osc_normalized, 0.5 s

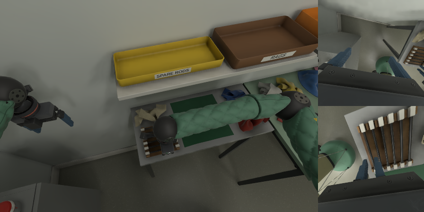R 611 158 65, 0 0 -100, 100 -2 0, 19. L 728 562 239, 0 0 -100, 0 -100 0, 110. Base. Camera 417 211 748, 52 -9 -85, -21 -98 -3

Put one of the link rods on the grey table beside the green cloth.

[0.005, 0.052, -0.021, -0.002, -0.002, 0.060, 0.70, 0.000, 0.000, 0.000, 0.000, 0.000, 0.000, -1.00, 0.000, 0.000, 0.000]
